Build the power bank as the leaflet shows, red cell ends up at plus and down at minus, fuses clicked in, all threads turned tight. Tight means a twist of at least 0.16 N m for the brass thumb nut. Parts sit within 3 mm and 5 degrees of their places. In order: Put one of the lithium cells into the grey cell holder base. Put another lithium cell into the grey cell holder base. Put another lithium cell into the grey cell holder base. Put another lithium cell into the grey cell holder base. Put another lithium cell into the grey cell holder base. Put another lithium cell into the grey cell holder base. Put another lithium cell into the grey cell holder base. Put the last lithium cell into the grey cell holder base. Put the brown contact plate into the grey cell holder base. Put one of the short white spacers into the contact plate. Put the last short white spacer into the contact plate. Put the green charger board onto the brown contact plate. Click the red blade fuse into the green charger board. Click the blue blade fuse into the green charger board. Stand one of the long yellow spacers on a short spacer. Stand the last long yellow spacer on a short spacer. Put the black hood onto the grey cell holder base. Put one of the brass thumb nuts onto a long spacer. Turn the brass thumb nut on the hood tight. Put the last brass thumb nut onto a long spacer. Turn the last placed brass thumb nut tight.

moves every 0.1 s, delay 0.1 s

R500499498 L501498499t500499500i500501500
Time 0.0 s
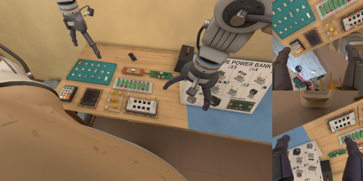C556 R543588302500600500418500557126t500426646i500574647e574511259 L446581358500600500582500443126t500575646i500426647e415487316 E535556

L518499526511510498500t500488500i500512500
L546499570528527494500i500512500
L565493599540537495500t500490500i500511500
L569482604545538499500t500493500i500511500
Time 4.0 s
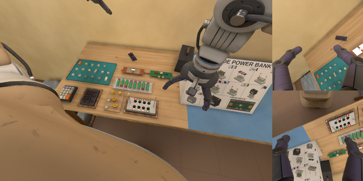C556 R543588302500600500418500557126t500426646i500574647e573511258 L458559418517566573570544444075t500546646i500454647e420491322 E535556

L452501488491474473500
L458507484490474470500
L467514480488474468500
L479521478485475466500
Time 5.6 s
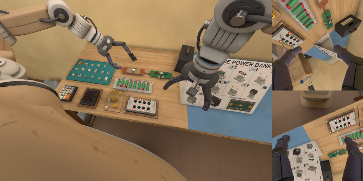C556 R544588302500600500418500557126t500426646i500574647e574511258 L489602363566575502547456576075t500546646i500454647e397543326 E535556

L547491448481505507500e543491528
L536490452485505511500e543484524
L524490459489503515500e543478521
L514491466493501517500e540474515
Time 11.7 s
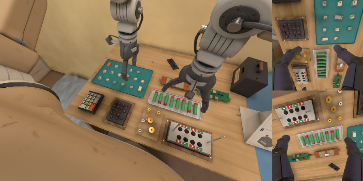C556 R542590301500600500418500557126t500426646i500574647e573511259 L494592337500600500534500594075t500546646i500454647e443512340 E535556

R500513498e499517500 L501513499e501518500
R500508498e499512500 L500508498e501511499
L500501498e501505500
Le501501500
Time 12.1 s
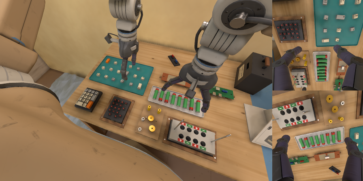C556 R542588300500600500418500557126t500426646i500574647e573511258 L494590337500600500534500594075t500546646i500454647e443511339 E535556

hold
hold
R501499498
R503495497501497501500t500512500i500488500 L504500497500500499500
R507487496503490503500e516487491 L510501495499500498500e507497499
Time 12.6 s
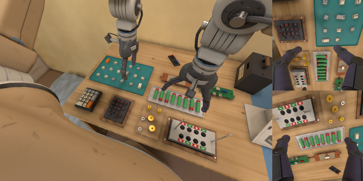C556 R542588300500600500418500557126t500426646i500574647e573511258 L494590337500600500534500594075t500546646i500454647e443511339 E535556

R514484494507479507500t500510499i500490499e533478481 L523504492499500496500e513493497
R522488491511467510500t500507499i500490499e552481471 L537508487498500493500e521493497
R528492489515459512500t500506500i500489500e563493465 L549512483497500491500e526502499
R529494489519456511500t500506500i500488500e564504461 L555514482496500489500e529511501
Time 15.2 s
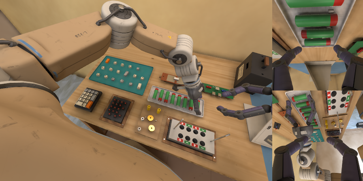C556 R569579292447576537443500418043t500470646i500529646e625516214 L575622313551584482534500594075t500546646i500454647e487541330 E535556

hold
hold
L500503498t500495500i500505500
L500508498
L499508499i500505500
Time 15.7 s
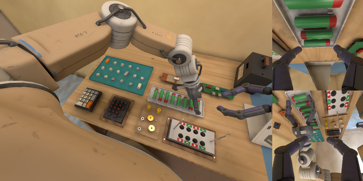C556 R569579292447576537443500418043t500470646i500529646e625516214 L575623313551584482534500594074t500545646i500455647e487542330 E535556

L498505499t500496500i500505500
Lt500495500i500505500
Li500505500
Lt500498500
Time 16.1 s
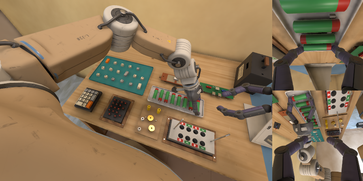C556 R569579292447576537443500418043t500470646i500529646e625516214 L575625312551584482534500594062t500540646i500461647e488544329 E535556

Lt500496499i500507499
hold
Lt500495499i500507499
L499498500t500493499i500510499
L499491500t500487498i500518497
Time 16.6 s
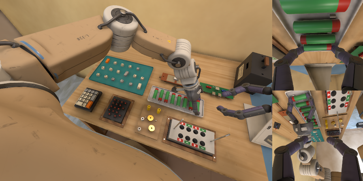C556 R569579292447576537443500418043t500470646i500529646e625516214 L575625312551584482534500594061t500539646i500462646e488544329 E535556

L498483500500501500500t500482497i500526495
L494477502502505498500i500526494
L490475505504510496500t500481497i500527494
L481476510508519493500
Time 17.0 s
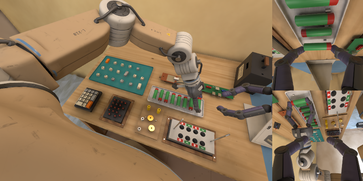C556 R568579292447576537443500418043t500470646i500529646e625516214 L574619313552583481538498592059t500538646i500463646e486540330 E535556

L474477513512529489500
L471478511516535486500
L473478506518538484500
R499499499 L476477499519539482500e472481510
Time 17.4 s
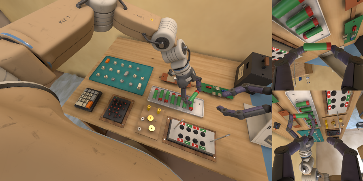C556 R569579292447576537443500418043t500470646i500529646e625516213 L564610317556579474569473567059t500538646i500463646e474533337 E535556

L480476493520539481500
L485476485520537480500
L490476479520536479500
L495478473520535478500
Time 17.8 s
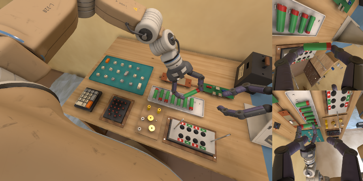C556 R569578292447576537443500418043t500470646i500529646e625516213 L557599313560572464579439511059t500538646i500462646e464525340 E535556

L498480470519531479500
L500485475514522484500
L501490482509514489500
L501494490504507495500
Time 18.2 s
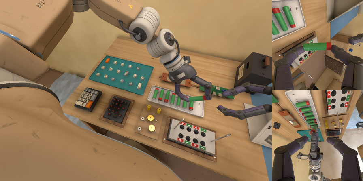C556 R569578292447576537443500418043t500470646i500529646e625516213 L557592302563565457556424467059t500538646i500462646e462521340 E535556

L499497496
hold
hold
hold
hold
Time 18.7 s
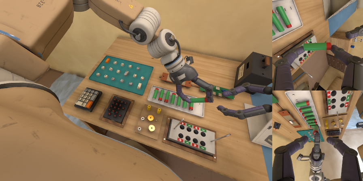C556 R569578292447577537443500418043t500470646i500529646e625516213 L557592301563564456553423463059t500538646i500462646e462521340 E535556

R497501502t500505500i500495500
R495504505
R493509507t500505500
R490512508500500499500t500504500i500495500
R489513508t500504500
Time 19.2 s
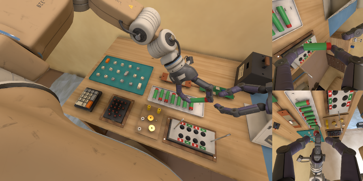C556 R567581294447577537443500418034t500475646i500525646e625517216 L557592301563564456553423463059t500538646i500462646e462521340 E535556

R489514507t500504500i500495500
R491511505t500504500i500495500
R493507503500500500500t500504500i500496500
R496503501t500504500i500495500
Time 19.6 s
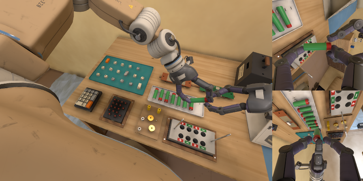C556 R563587297448577537443500418023t500480646i500520646e623520222 L557592301563564456553423463059t500538646i500462646e462521340 E535556

Rt500504500i500495500
Rt500499500i500495500
Ri500495500
Rt500505499i500495498
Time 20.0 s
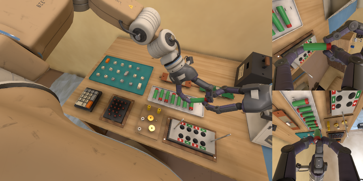C556 R562588298448577537443500418016t500482646i500515647e623520223 L557592301562564456553424463059t500538646i500462646e462521340 E535556

Rt500512496i500488494
Rt500517493i500479489
Rt500516493i500478489
Ri500477489
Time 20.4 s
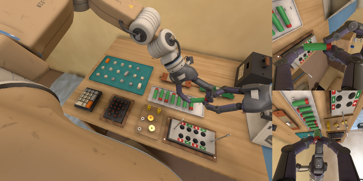C556 R562588298448577537443500418012t500484645i500513646e623520223 L557591301563564456553423463059t500538646i500462646e462521340 E535556

R500498498
Ri500478489
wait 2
Lt500491499i500514498
L498497501t500499500i500500501
L493493504t500502500i500498500
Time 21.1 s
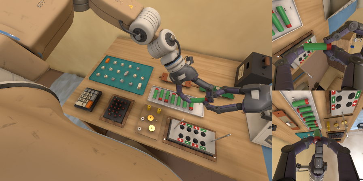C556 R563588298448577537443500418012t500484645i500513646e623520222 L557591301563564456553423463059t500539646i500463646e462521340 E535556

L489489506t500504500i500496500
L489489506500499500500t500507499i500492499
L492492506498497502500t500506500i500493500
L494499508493491507500t500503500
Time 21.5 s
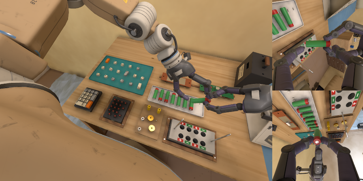C556 R563588297448577537443500418012t500484645i500513646e623520222 L554588303563564456553423463068t500544646i500458647e458519340 E535556

R499499499500500499500 L495504513488482513500e500499500
R496502497499498495500 L494509519483473519500
R491505493497495490500 L493511523480466523500
R483511487492491481500 L492512524478462523500
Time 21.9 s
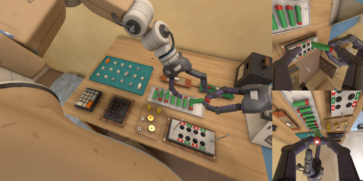C556 R562589297449579536444501417012t500484645i500513646e622520224 L551591309561568461571431490076t500547646i500454647e456519341 E535556

R477516482489487472500 L492511524478461522500
R474519480486484468500e437467554 L491512525479460521500
R475520480485484469500e426475552 L492512525480459520500
R481519484487488476500e435491541 L493514524481459518500
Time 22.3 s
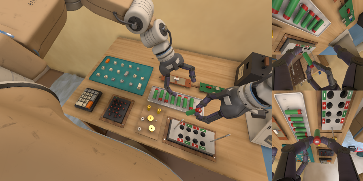C556 R555596290476596516461505408012t500484645i500513646e605509240 L548597320557577471577463552076t500547646i500454647e455521341 E535556

R487519488491491485500e453502528 L494517522482460516500
R493516493495495493500 L496519516487469512500
R499511497 L498516509493480507500
R500505498 L499510503497490503500
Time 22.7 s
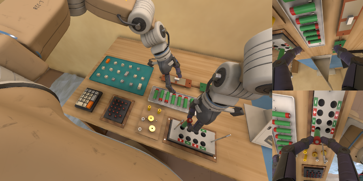C556 R550604285499600500475500403012t500484645i500513646e586507252 L546604330552583480542496591076t500547646i500454647e457525342 E535556

R500501498500500500500 L499503500499497501500
R499499498
L500498498
Rt500515494i500481492
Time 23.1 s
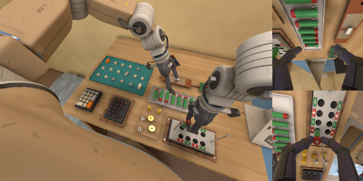C556 R550606285500600500475500403012t500484645i500513646e585508253 L545607331551584482533500594076t500547646i500454647e457527342 E535556

R500501499t500512495i500484493
R499504499500500499500t500511496i500487495
R499507498t500509497i500488496
R500509498t500508497i500489496
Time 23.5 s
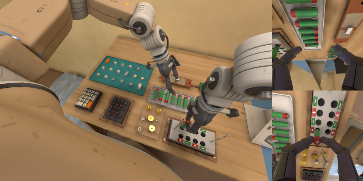C556 R549607285500600500475500403012t500484645i500513646e584509254 L545607331551584482533500594076t500547646i500454647e457527342 E535556

R500511498i500490496
R500511499t500507497
R500509498i500490496
R500505498t500507498
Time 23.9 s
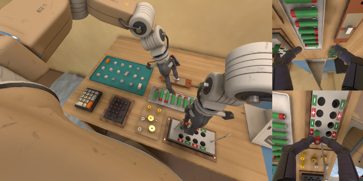C556 R549612285501600499475500403013t500484646i500514647e584512255 L545607331551584482533500594076t500547646i500454647e457527342 E535556

R500502499t500506498i500491497
hold
Ri500490496
hold
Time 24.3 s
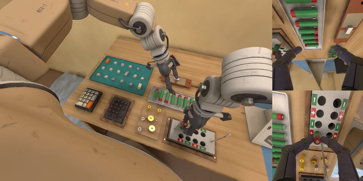C556 R549614285501600499475500403013t500484646i500514647e584513256 L545607331551584482534500594076t500547646i500454647e457527342 E535556

hold
hold
R501498498
hold
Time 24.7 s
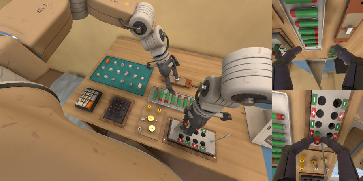C556 R549614285501600500475500403013t500484646i500514646e584513256 L545607331551584482534500594076t500547646i500454647e457527342 E535556

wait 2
Rt500503499i500495499 L500498499
R500496498t500499500i500499500
R500490498t500498500i500502500 L505500495
R501482499501501501500t500496500i500504500 L512503490
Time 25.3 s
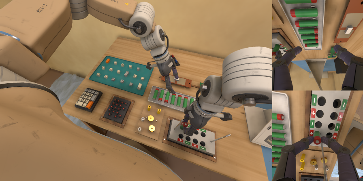C556 R549613285501600500475500403015t500483646i500515647e584513256 L545607331551584482534500594076t500547646i500454647e457527342 E535556

R505466500503502503500t500490500i500512500 L524508482
R511453501505505508500t500489500i500514500 L533511476e536508491
R522448504510510518500 L538514471e542510486
R532452508514514527500 L538514471
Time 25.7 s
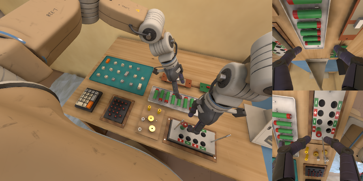C556 R552601285495600504471502404034t500474646i500524647e591505249 L555611325551584482534500594076t500547646i500454647e468529340 E535556

R538457510516517533500 L531518476
R538465510514516534500 L521519484
R529476508510512527500 L508517493
R518485505507508518500 L501512498
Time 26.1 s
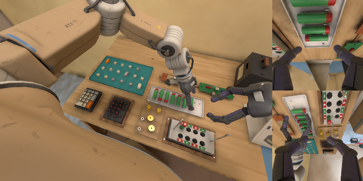C555 R564583291458586528449504414043t500470646i500530647e619511223 L567618316551584482534500594076t500547646i500454647e480535334 E535556

R507492503503504508500 L498505500
L498501500
L498499500
R498499499500500500500
